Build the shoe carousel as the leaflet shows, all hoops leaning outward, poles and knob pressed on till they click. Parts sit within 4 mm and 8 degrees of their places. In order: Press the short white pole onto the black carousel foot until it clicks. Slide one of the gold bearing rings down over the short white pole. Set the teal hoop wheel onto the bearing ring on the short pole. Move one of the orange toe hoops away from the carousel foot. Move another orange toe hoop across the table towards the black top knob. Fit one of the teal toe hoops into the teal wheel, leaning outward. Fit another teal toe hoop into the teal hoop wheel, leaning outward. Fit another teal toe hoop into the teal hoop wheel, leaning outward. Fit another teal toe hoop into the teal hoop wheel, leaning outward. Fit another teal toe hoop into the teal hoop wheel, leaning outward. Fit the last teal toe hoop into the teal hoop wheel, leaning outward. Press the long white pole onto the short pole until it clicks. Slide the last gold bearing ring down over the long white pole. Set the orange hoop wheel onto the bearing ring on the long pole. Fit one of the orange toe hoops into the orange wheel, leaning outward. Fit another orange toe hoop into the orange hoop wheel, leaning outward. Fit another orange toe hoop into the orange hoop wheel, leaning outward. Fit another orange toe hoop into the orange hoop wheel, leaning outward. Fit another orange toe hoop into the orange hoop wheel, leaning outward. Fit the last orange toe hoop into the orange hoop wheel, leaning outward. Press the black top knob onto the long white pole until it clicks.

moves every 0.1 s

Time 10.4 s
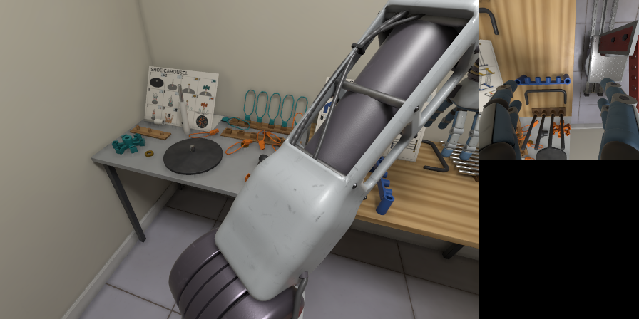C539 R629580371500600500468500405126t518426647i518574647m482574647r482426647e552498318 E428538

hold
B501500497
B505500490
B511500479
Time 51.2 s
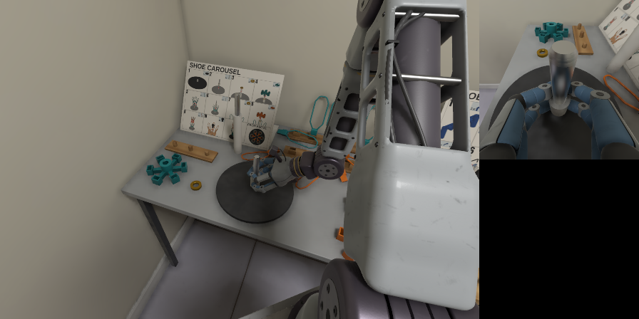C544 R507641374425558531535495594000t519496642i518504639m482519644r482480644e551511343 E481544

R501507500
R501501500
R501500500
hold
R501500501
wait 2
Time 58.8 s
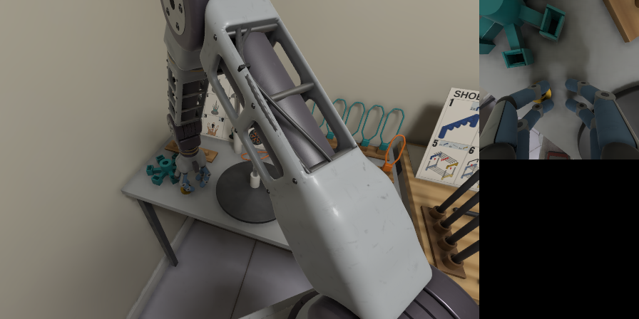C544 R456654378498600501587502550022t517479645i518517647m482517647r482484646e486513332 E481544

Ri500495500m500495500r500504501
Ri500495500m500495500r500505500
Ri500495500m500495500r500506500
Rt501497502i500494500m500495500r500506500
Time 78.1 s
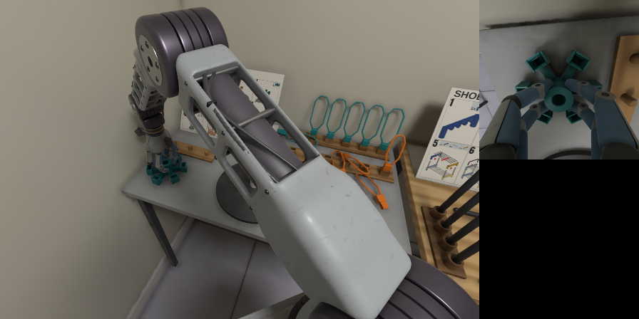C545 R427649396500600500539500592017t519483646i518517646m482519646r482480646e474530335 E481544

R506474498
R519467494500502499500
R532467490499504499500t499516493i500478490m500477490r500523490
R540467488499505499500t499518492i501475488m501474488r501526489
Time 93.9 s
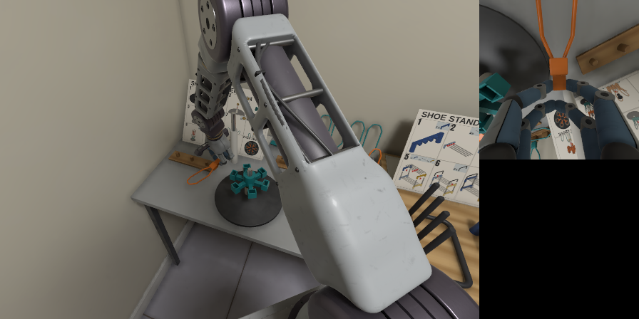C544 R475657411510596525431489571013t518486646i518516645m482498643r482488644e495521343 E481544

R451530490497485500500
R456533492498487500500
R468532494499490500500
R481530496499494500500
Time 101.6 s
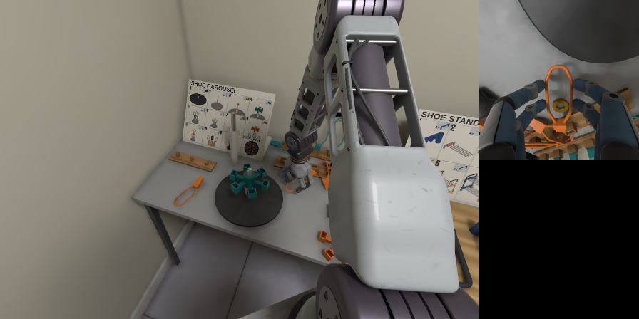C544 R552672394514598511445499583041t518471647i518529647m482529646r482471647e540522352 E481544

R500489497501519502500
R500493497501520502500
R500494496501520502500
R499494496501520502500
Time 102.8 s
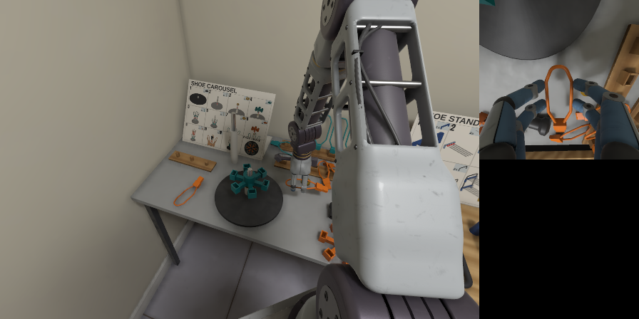C544 R552666387512599502527495596041t518471647i518529647m482529646r482471647e541516348 E481544

R503502494499521501500
R504503494499520501500
R504503494500520501500
R505504495499520501500
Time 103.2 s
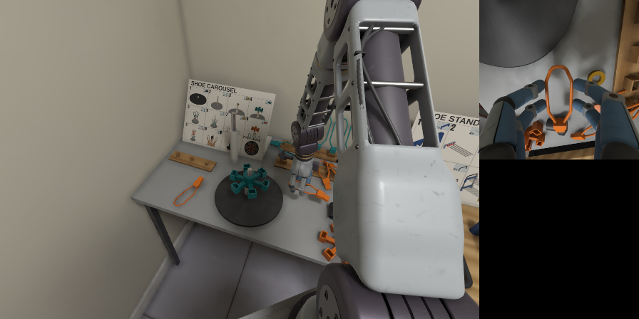C545 R553667384510599498553496584041t518471647i518529647m482529646r482471647e543517348 E481544

R505504495499520501500
R505505496499520501500
R505506495499521500500
R505507496499521500500
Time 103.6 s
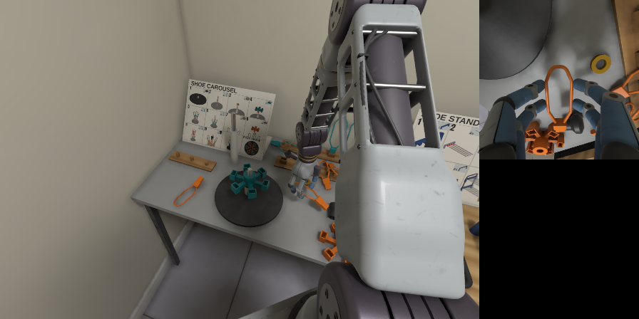C545 R555669382508599494576498565041t518471647i518529647m482529646r482471647e545519349 E481544

R505506497499520500500
R504507498499519501500
R503513498499517500500
R503520498499513500500
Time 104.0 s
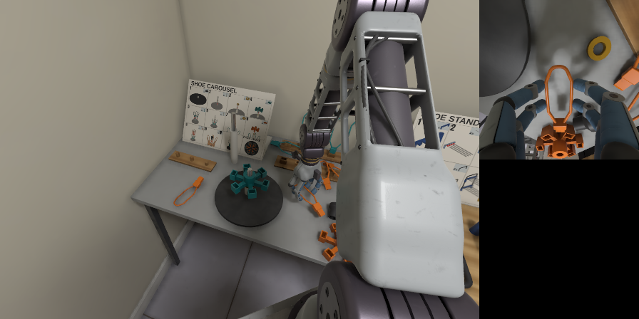C544 R557672381505599491590499543041t518471647i518529647m482529646r482471647e547522351 E481544

R501522499500507500500
R501518500
R500510500
R500504500500500500500
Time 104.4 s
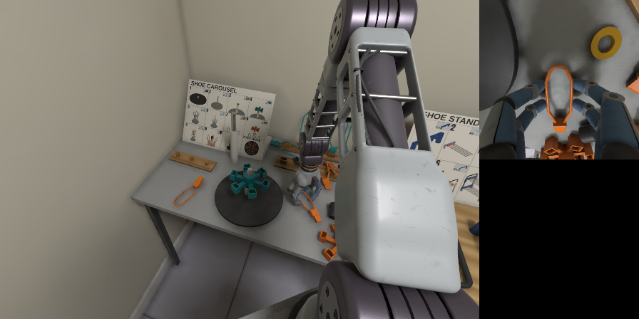C545 R557679381504599490593499537041t518471647i518529647m482529646r482471647e549528354 E481544

hold
hold
Rt500502499i500497500m500498500r500503499
Rt500499500i500499500m500499500r500501500
Ri500501500m500501500r500499500
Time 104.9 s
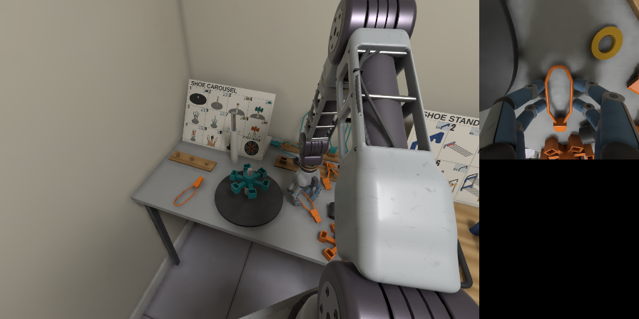C544 R557680381504599490593499537043t518471647i518530647m482530647r482471647e549528354 E481544

hold
Rt500499500i500501500m500501500r500499500
Ri500501500m500501500r500498500
Rt500495500i500505500m500505500r500495500
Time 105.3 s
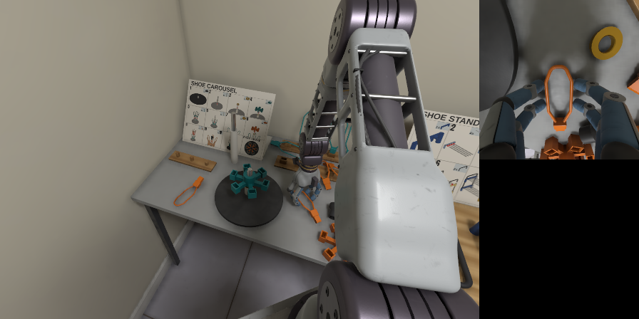C544 R557680381504599490593499537045t518469647i518531647m482531647r482469647e549528354 E481544

Rt500493500i500507500m500507500r500494500
Ri500505500m500505500
hold
hold
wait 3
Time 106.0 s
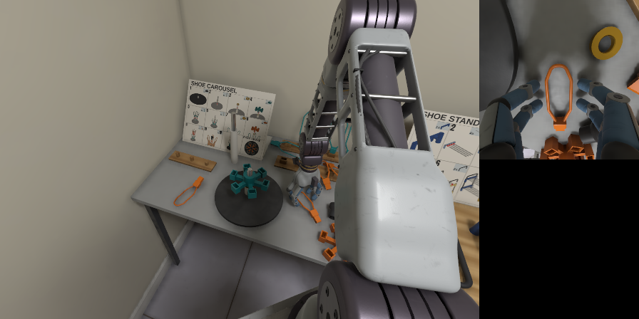C544 R557680381504599490593499537058t518463647i518537647m482537647r482464647e549528354 E481544

R499484502i500501500m500501500r500499500
R499469506501501500500
R501465515507504500500
R503473523512508501500m500501500
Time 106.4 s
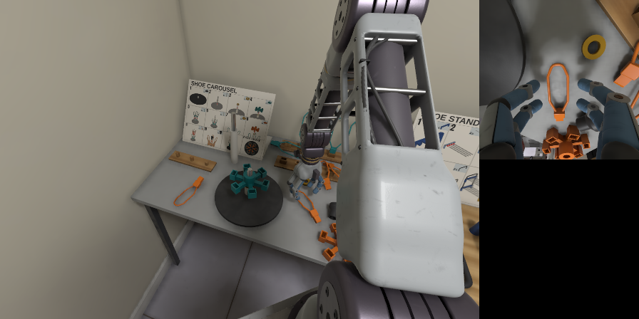C544 R557672383504600492593499536058t518463647i518537647m482537647r482463647e548521350 E481544

R505480529516510501500
R506484532517510501500
R506487533518510501500
R506487534518510501500
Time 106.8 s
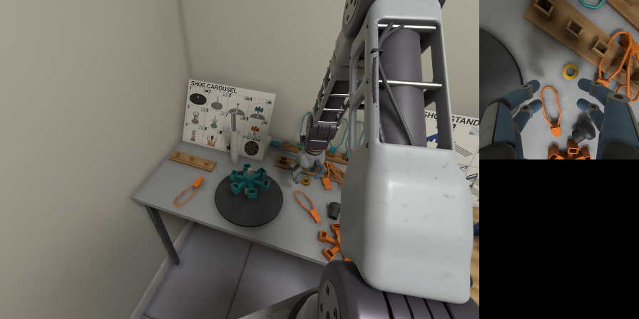C544 R559663397504599516598493520058t518463647i518537647m482538647r482463647e549515346 E481544

R506488534518510500500
R506488535518510500500
R506488536518510500500
R506488536518510500500
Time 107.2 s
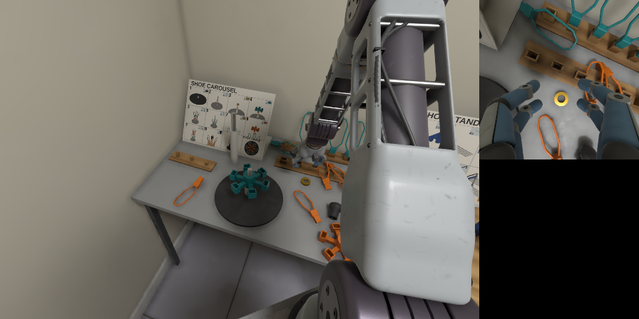C544 R562658412507592539599490504058t518463647i518537647m482538647r482463647e549515346 E481544

R507487536519510500500
R507488536519509499500
R507488536518509499500
R507488537518509499500
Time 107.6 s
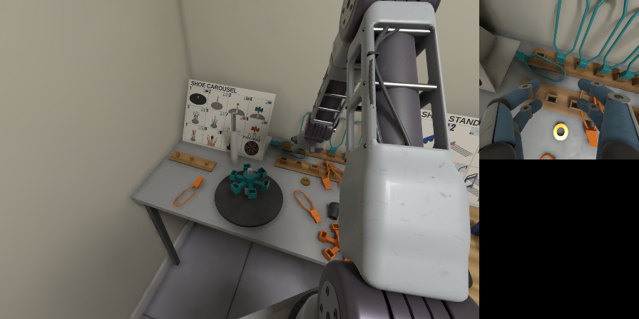C545 R565652427515579560599491488058t518463647i518537647m482538647r482463647e548518348 E481544

R508488537519509499500
R507491536519508499500
R507490536519508499500
R507491536519508499500
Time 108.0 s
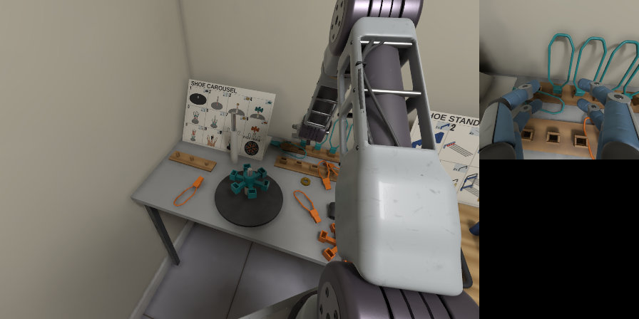C545 R568647443524561576596495474058t518463647i518537647m482538647r482463647e547525352 E481544

R506493532518507499500
R505496527515506499500
R503498516509504500500
hold
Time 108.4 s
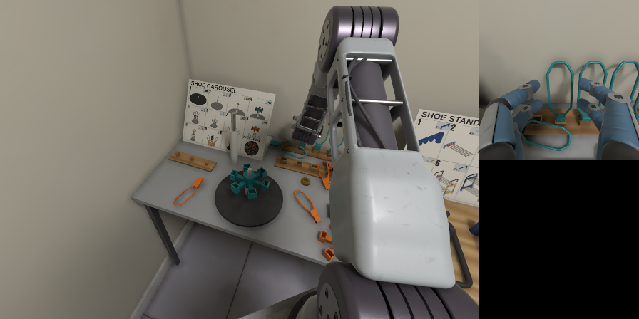C545 R571645454531545584594500465058t518463647i518537647m482538647r482463647e545533356 E481544

R500500500501500500500
hold
hold
hold
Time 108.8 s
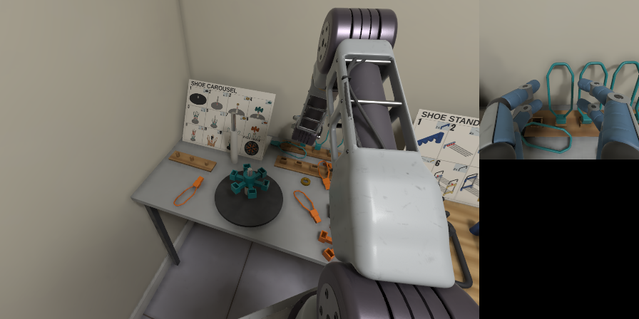C544 R571645454531544584594500465058t518463647i518537647m482538647r482463647e545534357 E481544

R504507510501500499500
R507514520501501499500
R508516523
R506509517
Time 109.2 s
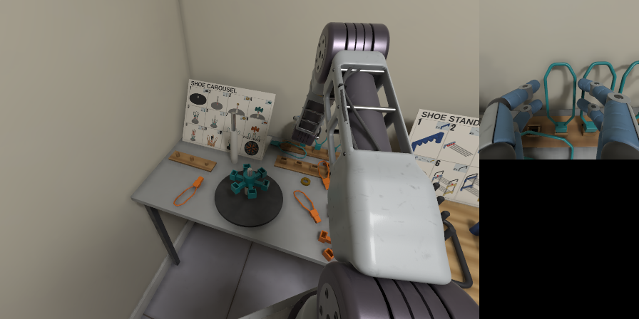C545 R573648459532543584594500465058t518463647i518537647m482538647r482463647e546540359 E481544

R504505509
hold
hold
Rt500502500i500498500m500498500r500502500
Rt500506500i500495500m500495500r500505500
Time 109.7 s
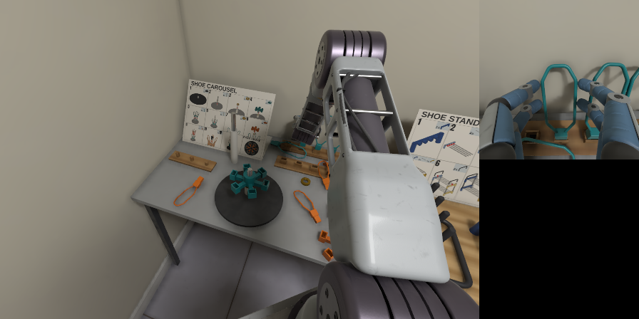C544 R574650462532543584594500465058t518463647i518537647m482537647r482463647e547543360 E481544

Ri500495500
Rt500501500i500499500m500499500r500501500
Rt500504499i500494499m500494499r500505499
hold
R500500501
Rr500505499
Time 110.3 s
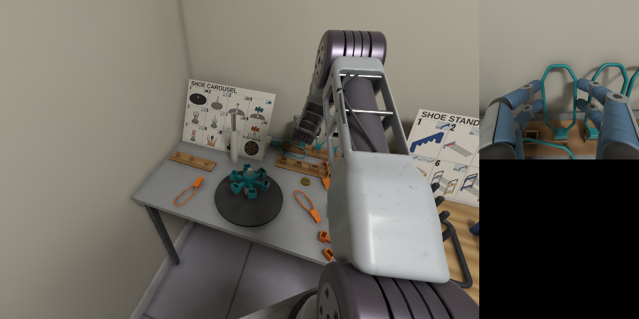C545 R574650463532543584594500465054t518465647i518535647m482536646r482466647e547543360 E481544

hold
hold
R499486499
R498472497501502500500
R491467484502508502500
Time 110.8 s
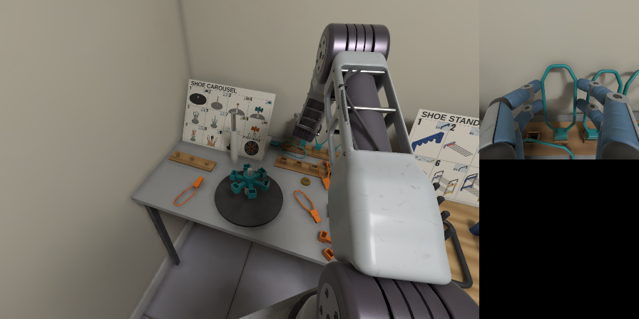C544 R574645462533542584593500464054t518465647i518535647m482536646r482466647e546538358 E481544

R482475470502514504500
R475479459503518503500
R474482454503520502500
R473484452503522501500
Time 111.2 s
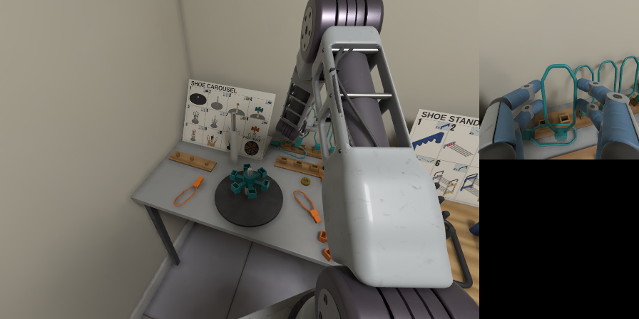C545 R567636450546541578585505447054t518465647i518535647m482536646r482466647e534526354 E481544

R472483453503522499500
R472484454503522498500
R473483454502522498500
R473485455502522498500
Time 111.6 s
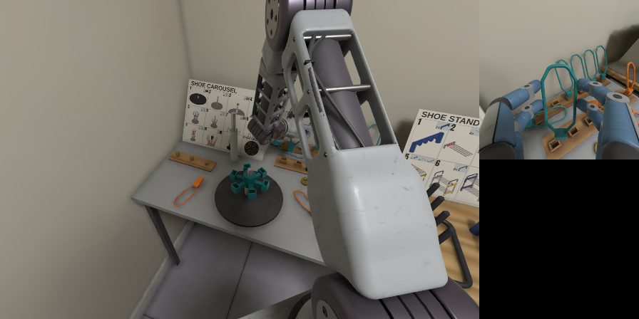C545 R555629428570537561563508423054t518465647i518535647m482536646r482466647e518520349 E481544

R473485457502521498500
R475487459502521498500
R476487460501522498500
R476489462501522499500
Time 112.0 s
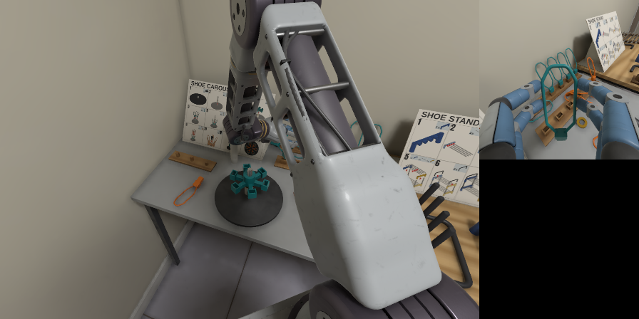C544 R546624413584535543542509410054t518465647i518535647m482536646r482466647e505517344 E481544

R477490463500522500500
R479492465500522501500
R479493467499522502500
R480495469499522502500
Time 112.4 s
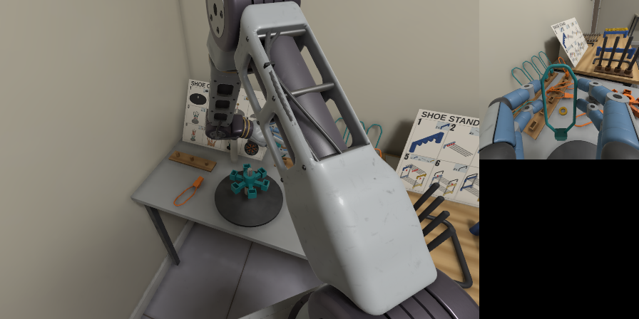C544 R536619396593535513510509401054t518465647i518535647m482536646r482466647e498517341 E481544

R481496470498522503500
R483498471497521503500
R484499473496521504500
R486502477495519504500
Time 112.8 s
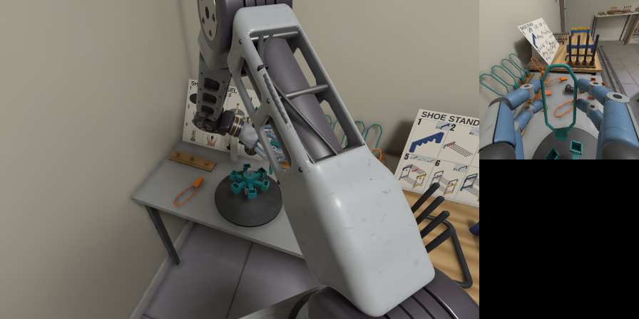C545 R529618383591540485481506402054t518465647i518535647m482536646r482466647e496518341 E481544

R489504481495516504500
R494504489497510502500
hold
hold
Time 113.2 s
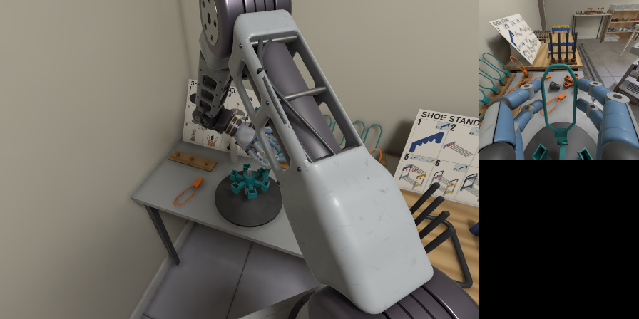C545 R526620378586542470467501406054t518465647i518535647m482536646r482466647e496520342 E481544

hold
hold
R500503498500503500500
R499507495500506499500
R499509496501505499500
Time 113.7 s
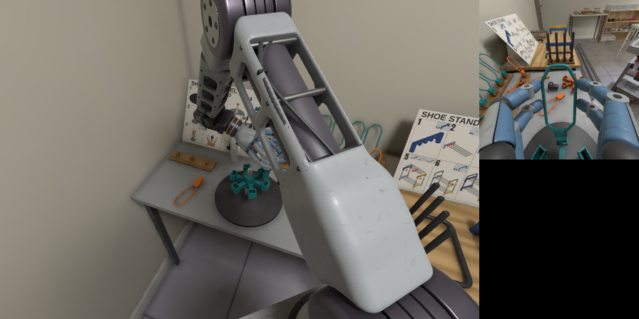C544 R526620377585541467464501407054t518465647i518535647m482536646r482466647e496521343 E481544

R499509497501503500500
R500509499
R501511500
R500513500
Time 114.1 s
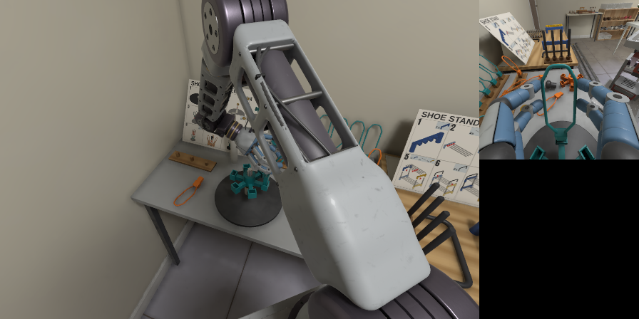C544 R526625376584541464460502408054t518465647i518535647m482536646r482466647e496524345 E481544

R500514500
R500510500
hold
hold
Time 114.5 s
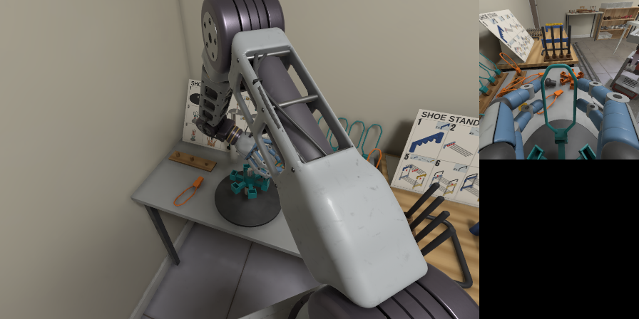C545 R526629376584541464460502408054t518465647i518535647m482536646r482466647e495527346 E481544

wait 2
Rt500502500i500497500m500497500r500502500
Rt500499500i500499500m500499500r500501500
Ri500501500m500501500r500499500
hold
Rt500499500i500501500m500501500r500499500
Ri500502500m500502500r500499500
Rt500495500i500505500m500505500r500495500
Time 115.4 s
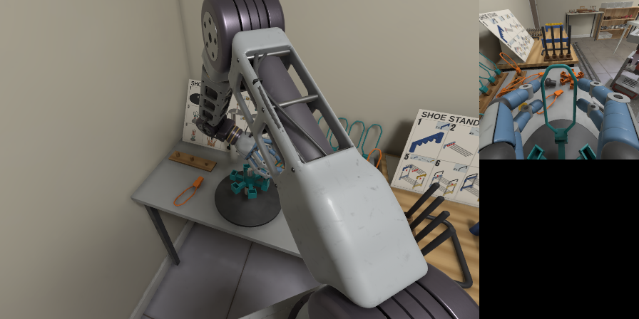C544 R526629376584541464460502408057t518463647i518537647m482537647r482464647e496527346 E481544

Rt500494500i500505500m500506500r500494500
Rm500503500
hold
hold
hold
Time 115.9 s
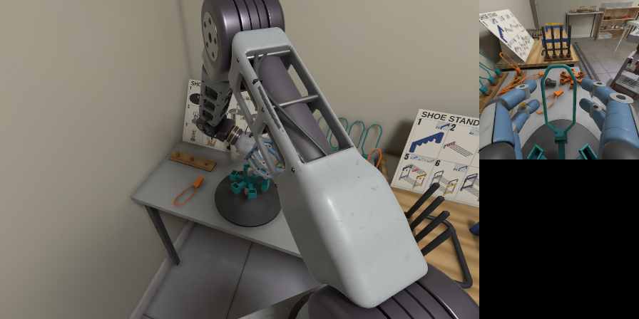C544 R526629376584541464460502408068t518458647i518542647m482542647r482458647e495527346 E481544

R490493507500498499500t500503500i500496500m500497500r500504500
R482485515502496499500t500505499i500492499m500492499r500508499
R483483522505491498500t500523495i500468492m500467492r500532492
R494486526507486497500t500501500i500499500m500499500r500501500
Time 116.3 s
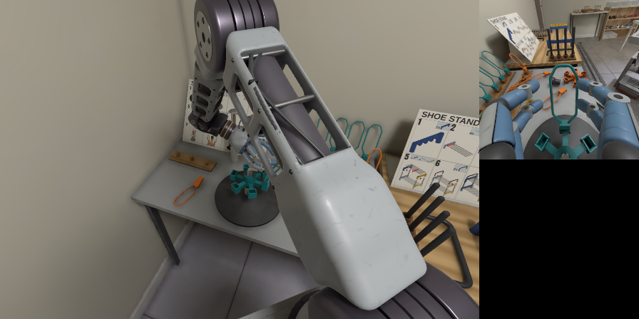C544 R521624381586541471466505406046t518467646i518529645m482530645r482470645e493526344 E481544

R500489530508483496500t500496501m500507502
R504489531508482496500t500490502i500515503m500515503r500485503
R507489532507482496500m500507501
R509489532507482496500i500503500m500503500r500497500
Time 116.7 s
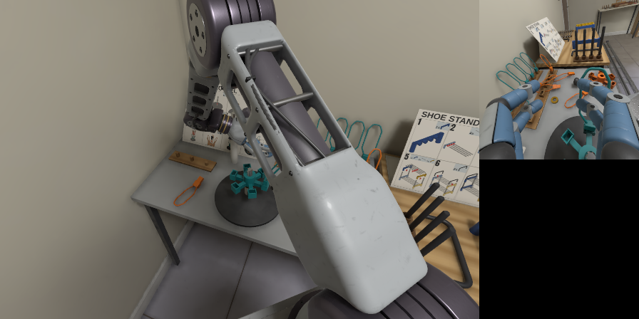C544 R522619395593538497490516402058t518462647i518537647m482537647r482463647e491523342 E481544

R512490533506482496500
R514490533506482495500
R517490534505481495500
R520490534504481495500
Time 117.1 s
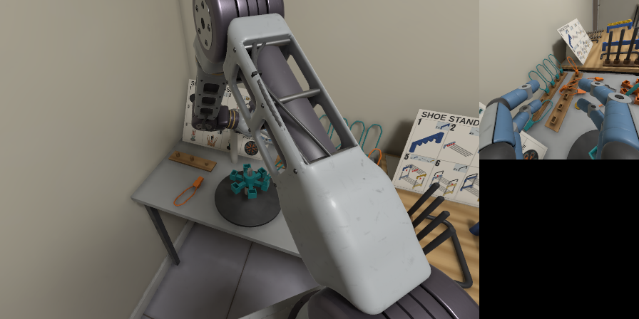C545 R528615409592531523516524404060t518462647i518538647m482538647r482462646e494520342 E481544

R524490534503481496500
R527492535502481496500
R531494535501480496500
R535498534500480496500
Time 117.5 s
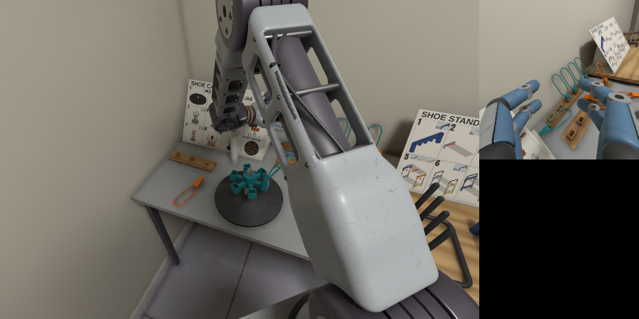C545 R538611424584525548542525413060t518462647i518538647m482538647r482462646e503517344 E481544

R540501533498481496500
R543505532497481497500
R546512529496481497500
R547518525494481498500
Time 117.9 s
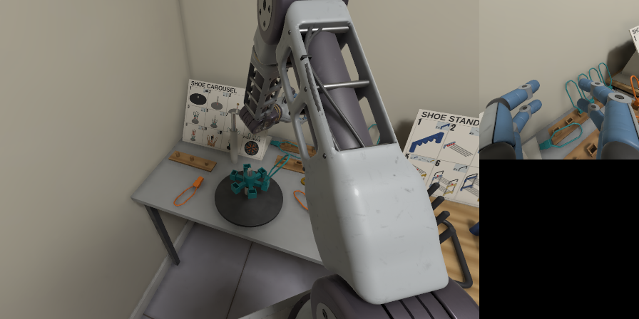C544 R555613438570523567565519426060t518462647i518538647m482538647r482462646e519517347 E481544

R547526520492482498500
R546530516492482498500
R543536513491483499500
R540539510490483499500
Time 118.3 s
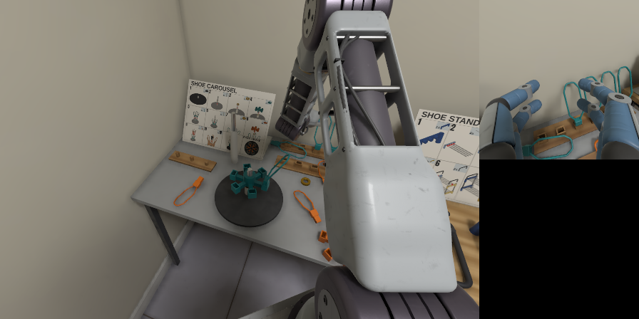C545 R570623444555529578580510440060t518462647i518538647m482538647r482462646e537522351 E481544

R535542507489484499500
R531542504490485499500
R523535504492487499500
R516527503494490499500
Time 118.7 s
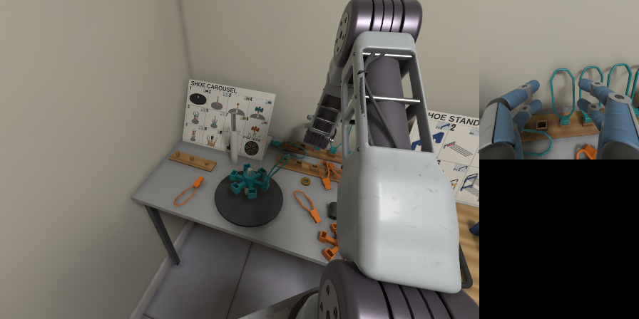C545 R584642447537541584591501460060t518462647i518538647m482538647r482462646e553531354 E481544

R508515502
R503505501499498500500
hold
hold
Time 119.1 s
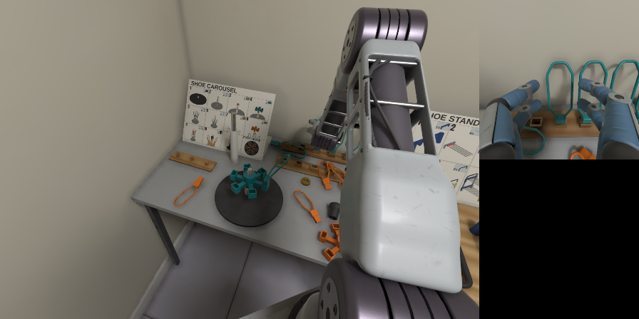C544 R586645448533543584593499464060t518462647i518538647m482538647r482462646e556533355 E481544

hold
R503506511
R507511521
R508513523
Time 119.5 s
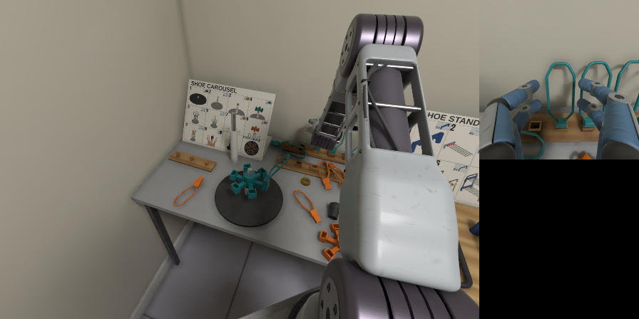C544 R587647451533543584593499464060t518462647i518538647m482538647r482462646e557537356 E481544

R507508517
R504504510
hold
hold
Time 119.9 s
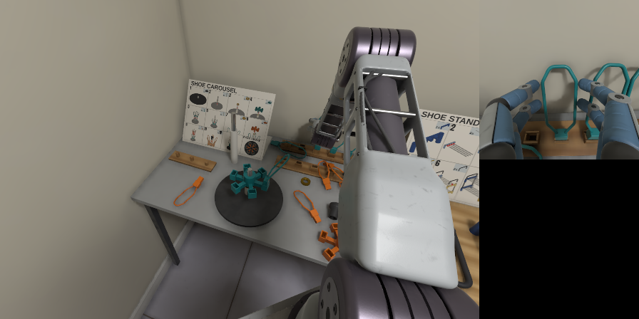C544 R590650457533543584593499464060t518462647i518538647m482538647r482462646e558541357 E481544

Rt500502500i500498500m500498500r500502500
Rt500505500i500495500m500495500r500505500
Rt500505500
Rt500502500i500495500m500499500r500505500
Rt500503499i500497499m500496499r500503499
Rt500504499i500494499m500494499r500505499
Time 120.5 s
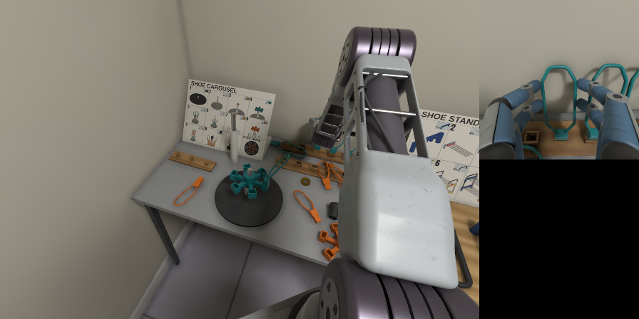C544 R590650457533543584593499464054t518465647i518535647m482536647r482465647e557541357 E481544

hold
hold
R499487500
R498474499500501501500
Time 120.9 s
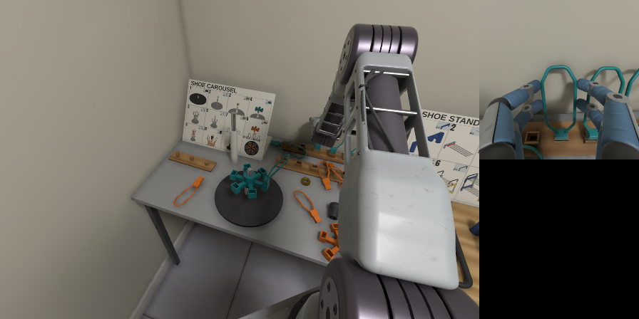C545 R589646457533543584593500464054t518465647i518535646m482536647r482465646e557540357 E481544

R489467491501504502500
R478471482501507503500
R468473473501509503500
R464475469501511503500
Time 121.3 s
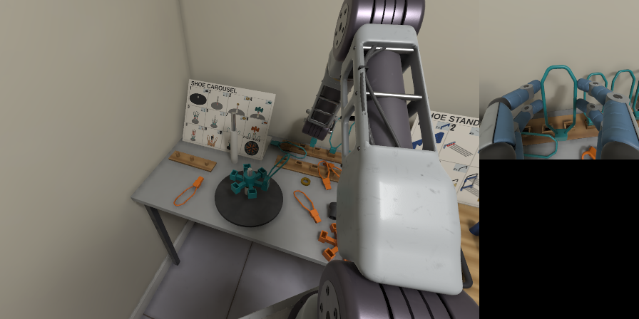C545 R582636450538543582590503457054t518465647i518535646m482536647r482465646e550526353 E481544

R460478467501511502500
R459480467500511502500
R459482467500511501500
R459482467500510500500
